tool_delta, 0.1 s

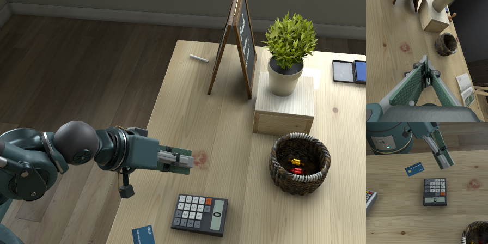R -43 776 539, 65 70 31, 75 -51 -42, 0. Camera 952, -5 76 65, 100 6 0

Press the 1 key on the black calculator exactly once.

R487487517
